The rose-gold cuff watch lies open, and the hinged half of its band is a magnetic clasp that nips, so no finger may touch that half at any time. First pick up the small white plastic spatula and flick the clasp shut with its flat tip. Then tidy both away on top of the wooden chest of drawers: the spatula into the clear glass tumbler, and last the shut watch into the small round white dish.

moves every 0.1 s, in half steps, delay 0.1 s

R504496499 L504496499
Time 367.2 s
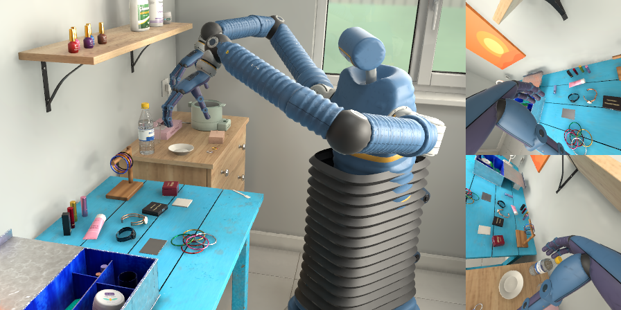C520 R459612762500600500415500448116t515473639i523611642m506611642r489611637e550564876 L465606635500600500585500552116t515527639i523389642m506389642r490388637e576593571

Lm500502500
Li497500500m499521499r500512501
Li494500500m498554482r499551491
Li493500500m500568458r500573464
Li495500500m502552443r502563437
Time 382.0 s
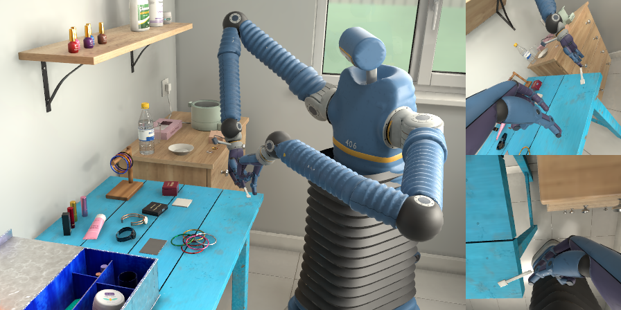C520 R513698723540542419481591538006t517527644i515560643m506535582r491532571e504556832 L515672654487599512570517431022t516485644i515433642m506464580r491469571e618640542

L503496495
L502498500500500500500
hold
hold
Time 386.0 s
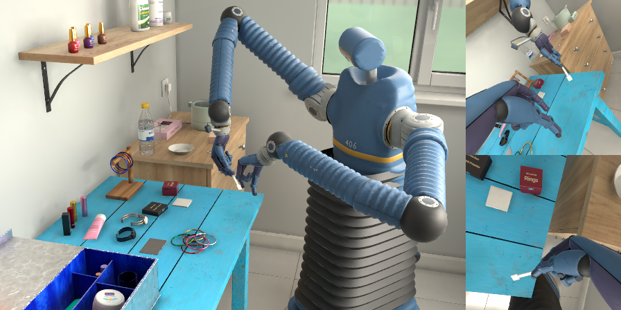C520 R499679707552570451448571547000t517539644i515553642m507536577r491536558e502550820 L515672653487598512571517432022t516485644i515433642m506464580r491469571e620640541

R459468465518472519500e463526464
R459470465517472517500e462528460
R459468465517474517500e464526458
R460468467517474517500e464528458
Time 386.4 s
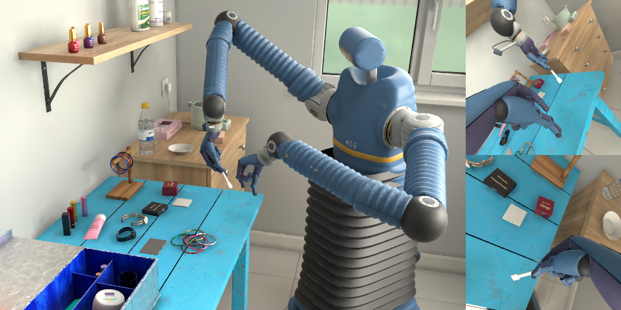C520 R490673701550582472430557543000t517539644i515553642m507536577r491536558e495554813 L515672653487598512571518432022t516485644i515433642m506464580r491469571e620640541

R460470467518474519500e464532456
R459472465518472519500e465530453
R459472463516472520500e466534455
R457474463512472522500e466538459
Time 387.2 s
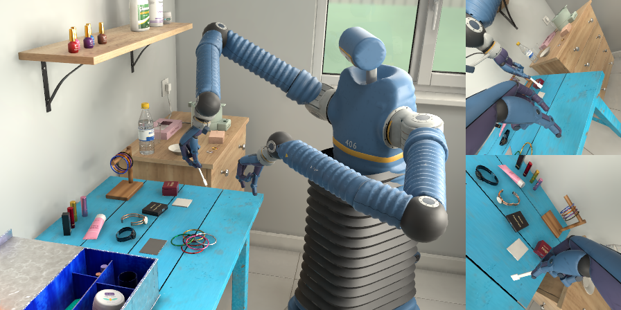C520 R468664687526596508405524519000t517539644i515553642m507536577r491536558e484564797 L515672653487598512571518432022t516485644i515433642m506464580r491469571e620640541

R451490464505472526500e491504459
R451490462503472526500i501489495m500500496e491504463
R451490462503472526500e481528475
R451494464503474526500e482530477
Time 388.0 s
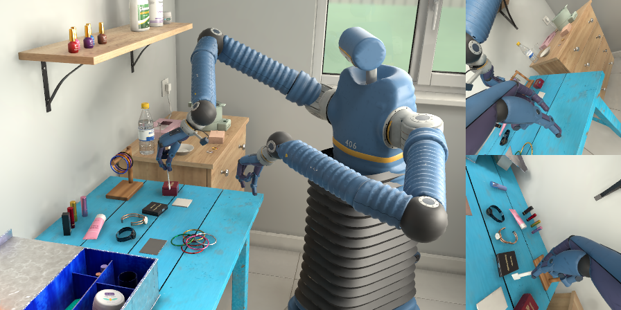C520 R444662671484597517403488478000t517540644i514553642m506535576r491536558e480569785 L515671653487598512571518432022t516485644i515433642m506464580r491469571e620640541

R445508463498472525500
R443514463496472525500
R441520466494472525500
R443522467494474523500
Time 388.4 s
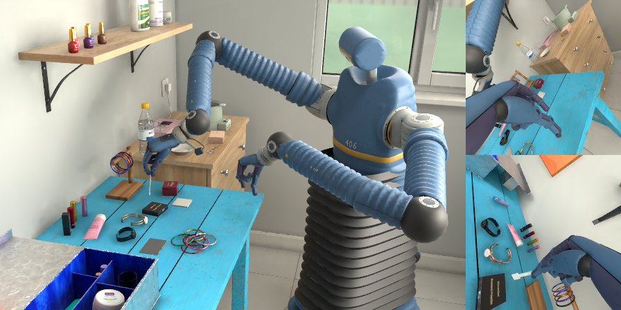C520 R430664663464592511413471459000t517540644i514553642m506535576r491536558e478571781 L515672653487598512571518432022t516485644i515433642m506464580r491469571e620640541

R448522471494476521500
R461516476493480516500
R473512484494486511500
R487504494
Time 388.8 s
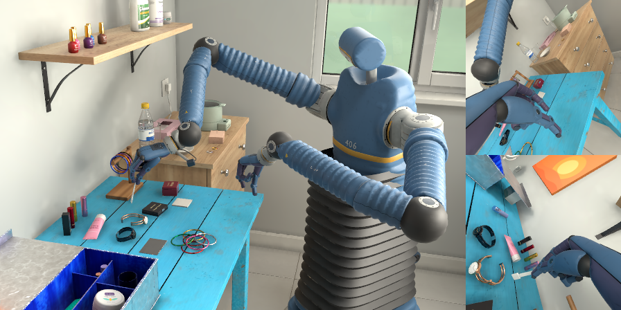C520 R419668656451587501425459448000t517540644i514553642m506535576r491536558e475577780 L515672653487598512571518432022t516485644i515433642m506464580r491469571e620640541

hold
hold
hold
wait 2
R500496502
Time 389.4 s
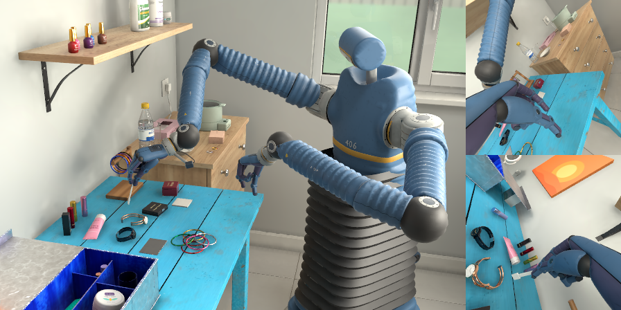C520 R418669655449586500427457447000t517540644i514553642m506535576r491536558e475579780 L515672653487598512571518432022t516485644i515433642m506464580r491469571e620640541

hold
Rt498511498i502489496m500500496
hold
hold
R485506505
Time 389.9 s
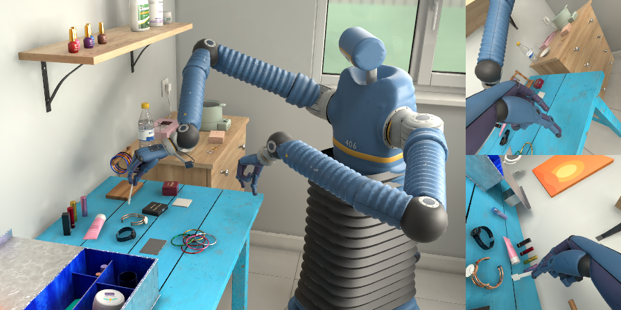C520 R418669656449586500427457447000t516540643i515553642m506536575r491536558e475579780 L515672653487598512571518432022t516485644i515433642m506464580r491469571e620640541

R469518509
R467530510
R477536506
R492538499
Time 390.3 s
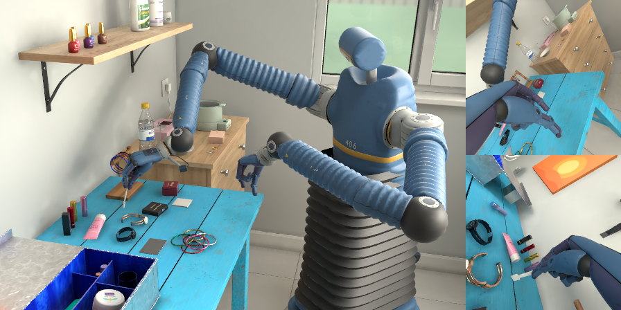C520 R412674657449586500427457447000t516540643i515553642m506536575r491536558e474582780 L515672653487598512571518432022t516485644i515433642m506464580r491469571e620640541

R505534491
R513518481
R514504475
R513496469
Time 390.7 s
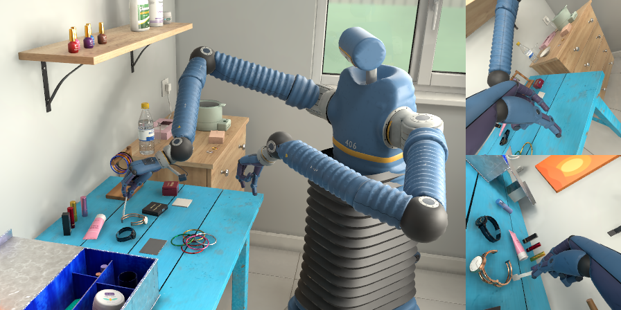C520 R413681654449586500427457447000t516540643i515553642m506536575r491536558e472586777 L515672653487598512571518432022t516485644i515433642m506464580r491469571e620640541

R513496467e494516467
R513496471e490532477
R516496475e489536486
R523498482e492528489
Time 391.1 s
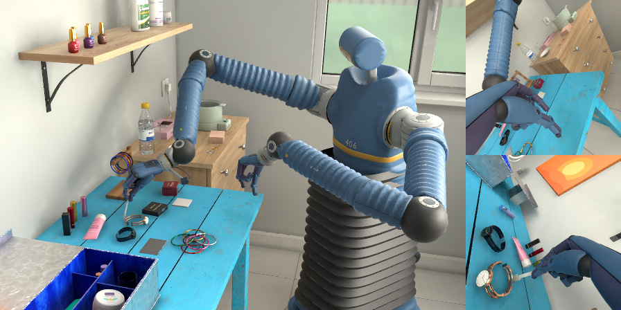C520 R415680648449586500427457447000t516540643i515553642m506536575r491536558e471588772 L515671653487598512571518432022t516485644i515433642m506464580r491469571e620640541

R525496490e496516489
R513480496e499504494
R498470502
R489460504
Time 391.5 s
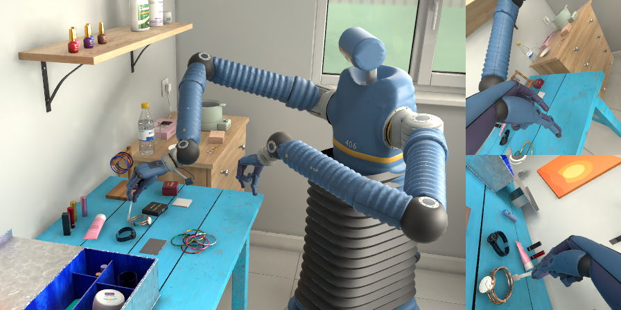C520 R419679645449586500427457447000t516540643i515553642m506536575r491536558e470591771 L515671652487598512571518432022t516485644i515433642m506464580r491469571e620640541

R487462506
R492474503
hold
hold
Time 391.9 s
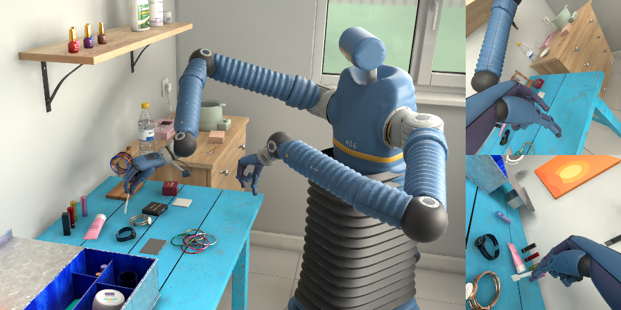C520 R416673646449586500427457447000t516540643i515553642m506536575r491536558e471587773 L515671653487598512571518432022t516485644i515433642m506464580r491469571e620640541

hold
R503470506500504500500 Lt499497500i500504500
R504444513498508500500 Lt499495500i500505500
R508426535498512500500 Li500505500
R512422559498518500500 Lt499495500
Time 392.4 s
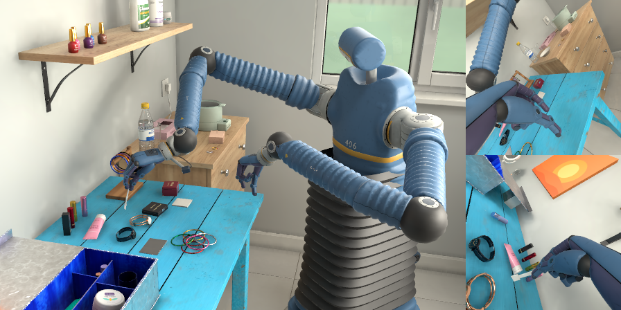C520 R417668647449586501426457449000t516540643i515553642m506536575r491536558e472584774 L515672653487598512571518432019t516484644i515436642m506464580r491469571e620640541

R517422574498520500500 Li500504499m500501499r500500499
R518426580498520500500e514478558 Lt499499500i500501500m500501500r501500500
R517428582498520500500e517478560 Lt499498500i500501499r501500500
R517428584498520500500e521474559 Li500499500r500500501
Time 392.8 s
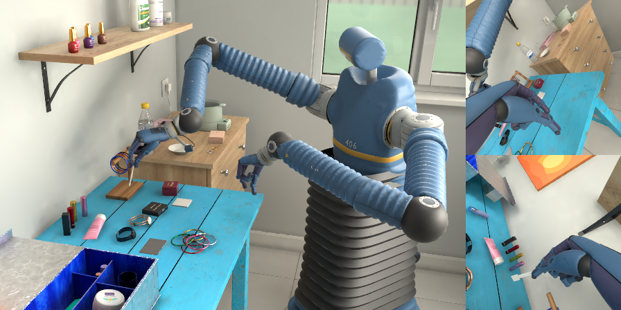C520 R420652662449586506420455460000t516540643i515553642m506536575r491536558e476577786 L515671653487598512571518432015t516481645i515439642m506464580r491469570e620640541

R519432586498522500500e521478559 Lr499500500
R522438590498522500500
R524446591498520502500
R525450595498520502500
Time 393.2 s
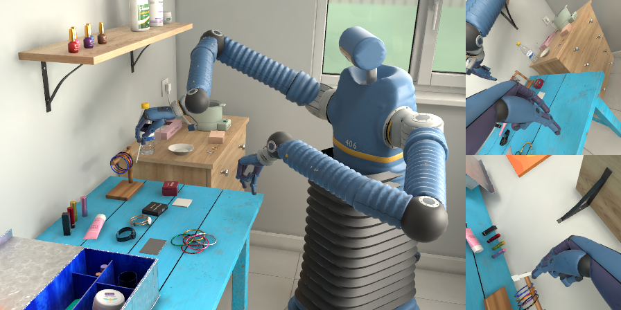C520 R423638680450586511415454474000t516540643i515553642m506536575r491536558e481572801 L515671653487598512571518432015t516481645i515438642m506464580r491469570e620640541

R528458599498520500500
R528464601498520500500
R528474603498520500500e523520573
R530480602500518500500
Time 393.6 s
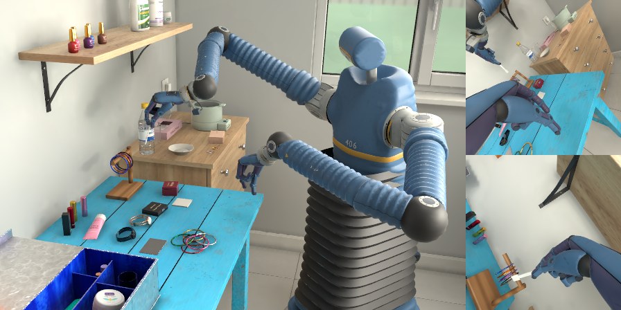C520 R429630701451586516413453487000t516540643i515553642m506535575r491536558e488571818 L515672653487598512571518432015t516481645i515438642m506464580r491469570e620640541

R533486604500518502500
R533486604500518502500 L498496498
R533490604500518500500 L481494497500496500500
R533490604498518500500 L458492493500492500500
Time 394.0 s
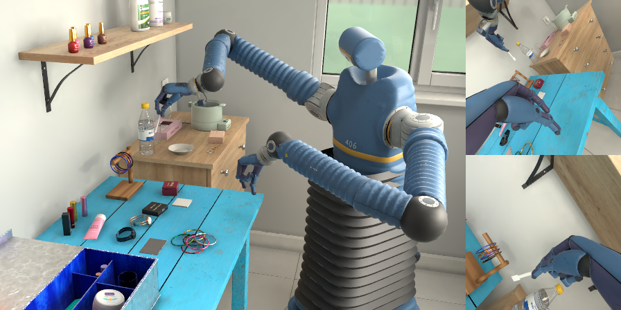C520 R435627724452585521413451499000t516540643i515553642m506535575r491536558e494576836 L515671653487598512571518432015t516481645i515438642m506464580r491469570e620640541

R533490604498518502500e536550575 L431488490500486500500
R532488602500518502500e533562573 L412488485500482500500
R532488602500518502500e538566575 L402486483500482500500
R533490604498518500500 L397486482500480502500e436492528
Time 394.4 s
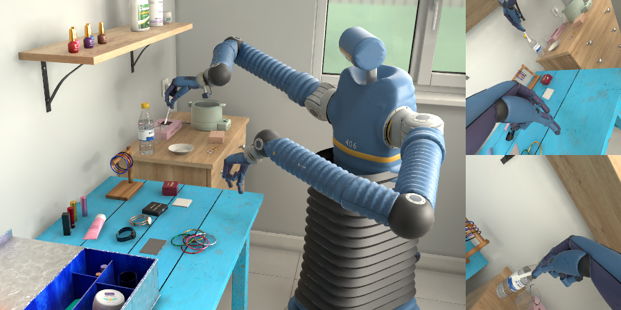C520 R442625746454585525414451511000t516540643i515553642m506535575r491536558e503588854 L501670651487599511577517439015t516481645i515438642m506464580r491469570e611639544

R531488604498518502500t500512498i502490496m500500496 L398484484500480502500e434490530
R526490603500518502500 L398482484500480502500e433490534
R512496603500520502500 L398484484500480500500
R493500601498522502500 L395488482498480502500
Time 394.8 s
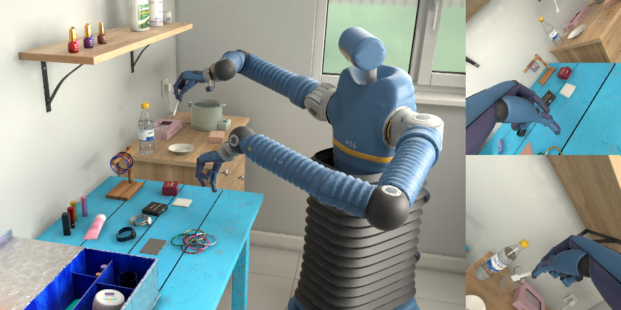C520 R448623769457585529416450522000t517540643i516554642m506536574r491536558e513605869 L478667647485598509585517450015t516481645i515438642m506464580r491469570e598637551

R463510588498522502500t499511499i501489496m501500496 L395496482498480502500
R435518570498520502500 L395504482498480502500e433500546
R415522547500518502500 L400520483500482502500e435504548
R406526529500516502500 L406534484500484502500e438514550
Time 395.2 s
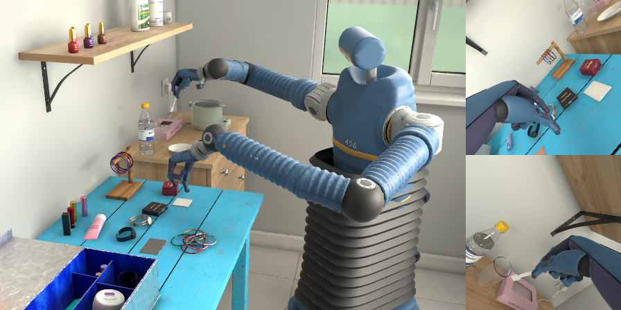C520 R441626788461585534421450536000t517540643i515554642m507535572r491536558e520619876 L455667643485599507591517463015t516481645i515438642m506464580r491469570e584636559

R407524516500512502500 L416546484498486502500e447522546
R417522511501510504500 L429548486498488502500
R436514507499508504500 L450540491
R456508504 L471530495498496502500
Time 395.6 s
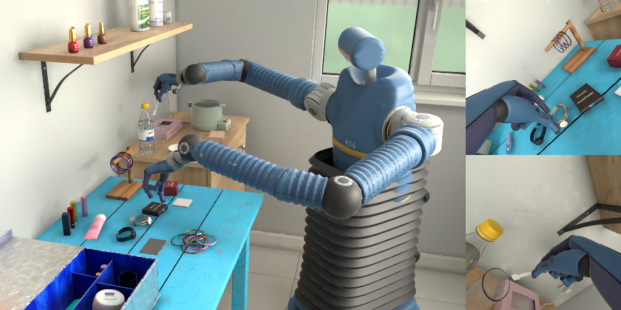C520 R421632793464585538426449544000t517540643i515554642m507535572r491536558e516613872 L436677640484599505595516473015t516481645i515438642m506464580r491469570e573639569

R480502500500502502500 L487514498
L498500498500498502500
hold
hold
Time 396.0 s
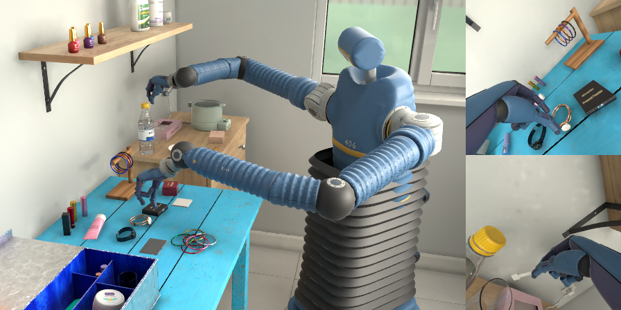C520 R415634794464585539427448546000t517540643i515554642m507535572r491536558e513610870 L432681640484599505595517475015t516481645i515438642m506464580r491469570e571641571

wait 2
R504494499
R504494497
R504494497
hold
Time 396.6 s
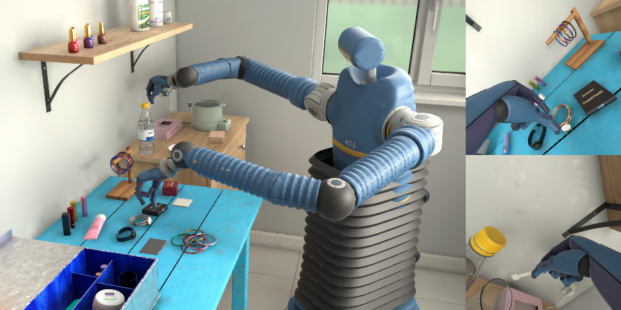C520 R415634794464585539427448545000t517540643i515554642m507535572r491536558e513610870 L432681640483598505595517475015t516481645i515438642m506464580r491469570e571642571

hold
R504512497t500513498i502487495m500500496 L502516500500504500500
R504530497500500498500 L500536502500506500500
R503546495t500515498i502485495 L500548500
R503554495498500498500m500500496 L502544500498502500500e495522509
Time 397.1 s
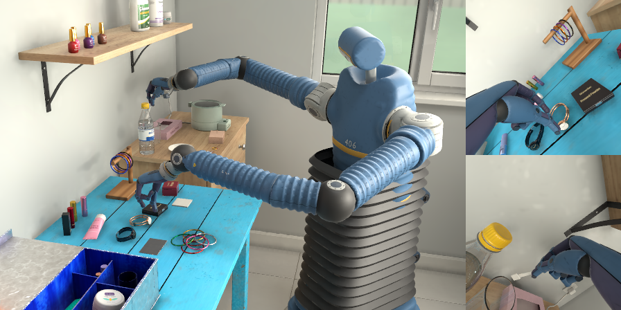C520 R415638793464585539427449545000t517540643i516554642m507535571r491536558e513610870 L432685640484599505595517472015t516481645i515438642m506464580r491469570e571644572

R505558495498500498500 L502536500e495518509
R506558497500500498500 L502528500e495518509
R505556495499500496500 L502516500e495516509
R503552495 Le495508507
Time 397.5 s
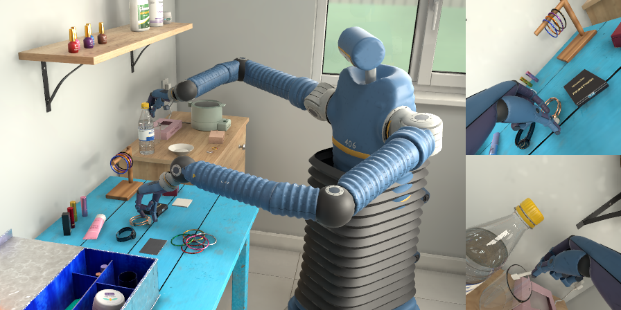C520 R415651793466586538426450546000t517541644i516554643m506535569r491536558e513612870 L431694640484599504594517471015t516481645i515438642m506464580r491469570e571648572

R504540497
R504528497 L504496501
R504510497
hold
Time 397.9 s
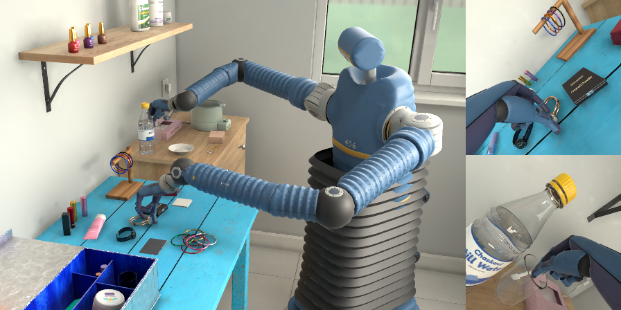C520 R415661792467586538426451546000t517541644i516554643m506535569r491536558e512613869 L431695640484599504594517472015t516481645i515438642m506464580r491469570e571648572

hold
Rt500507499i500492497 Lt499497500i500503500
Rt500501500i500499500m500500499 Lt499495500i500504500
Rt500499500i500501500m500500499 Li500504500
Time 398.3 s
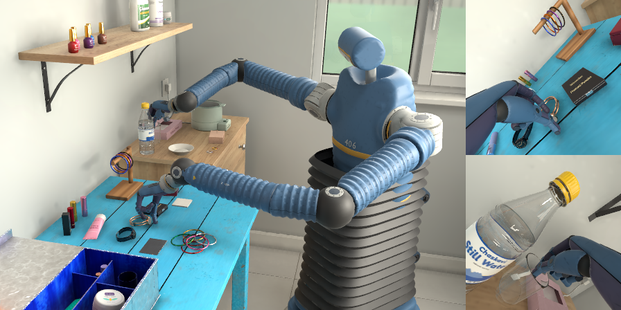C520 R415661792467587538426451546000t517540644i516554643m506535569r491536558e512613869 L431695640484599504594517472015t516481645i515439642m506464580r491469570e571648572

Rm500500499 Lt498495500i499504500
Rt500499500i501501499m500500499 Lt498495500i499504500
Li500505500
Rt499494501i500505500m500500501r500500501 Lt499496500i500505500
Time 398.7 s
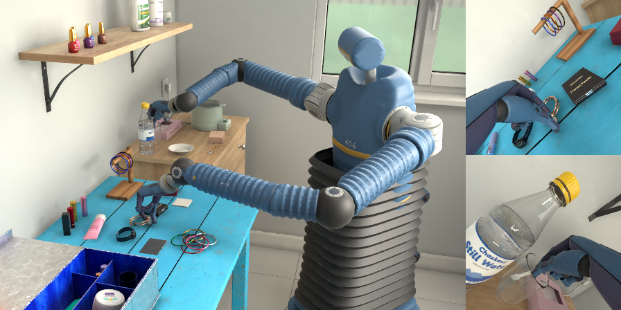C520 R415661792467587538426451546000t518539644i516556643m506535569r491536558e512613869 L431695640484599504594517472009t516477645i515443642m506464580r491469570e571648572

Rt497488501i499504500m501498504r500498505 Lt499496500i500505500
Ri499502500m501497505r500496508 Li500505500
Rt498493500i499498499m500500508r500496508 Li500506500
Ri499497499m500502506r500498506 Lt499497499i500501499
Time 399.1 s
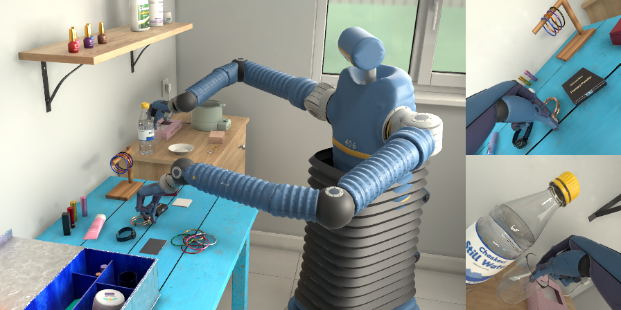C520 R415661792467587538426451546001t517530645i516560643m506532572r491534563e512613869 L431695640484599504594517472003t516475645i515448643m506464580r491469570e571648572

Ri499497500m500502506r500499504 Lt499498500i500504498
Ri500497500m500502505r500500503 Lt499490500i501509496m501501497r500499497
Rt498499500 Lt500484500i502515494m500500496r500500496
Rt498499499m500501503 Lt500483499i503515493r500500496
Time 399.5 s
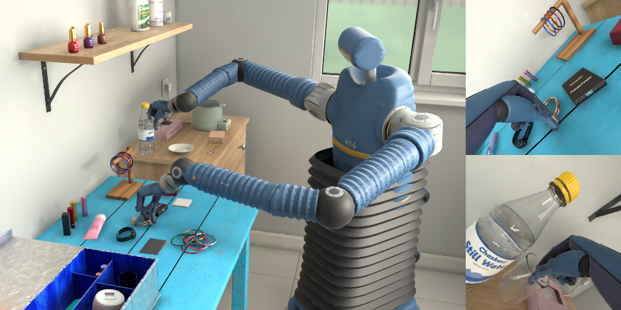C520 R415661792467587538426451546002t517528644i515558643m506533577r491531569e512613869 L431695640484599504594517472002t516474645i515451642m506464580r491468570e571648572

Rm500501503 Lt500483499m500500496r500499496
Rt499499499m500501503 Lm501500496r500499496
hold
Rm500501503 Lm500500496r500499497
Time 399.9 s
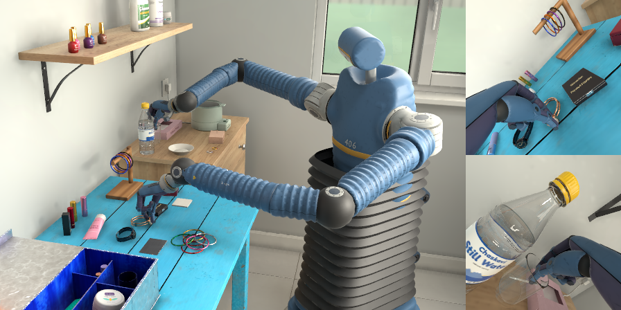C520 R415661792467587538426451546001t517529644i515556642m506534578r491532570e511613869 L431695640483599504594517472000t516473645i517452641m506464577r491467564e571648572

Lm500500496r500499497
hold
R504484499 L502490500i501513495m501500496r500499497
R508462497 L502476502
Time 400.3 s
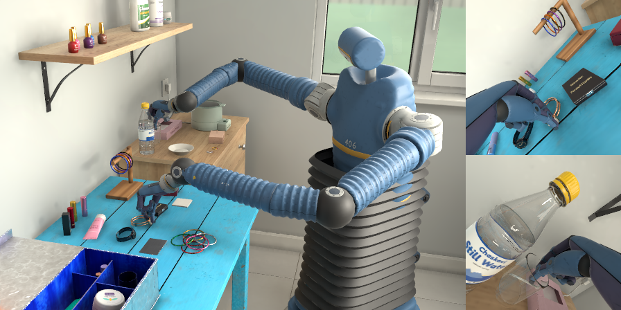C520 R415661792467587538426451546000t517530644i515556642m506534579r491532570e511613869 L431695640483599505594517472000t516473645i517452641m506463575r491466560e571648572

R511438496 L504456513500502502500
R515422495 L509438531i501514493m500500496r500498499
R525416490500498500500t499495499i500502500e500492500 L513432552502502502500e480470514
R537416481500496500500t499491500i500505500 L517434572502504502500
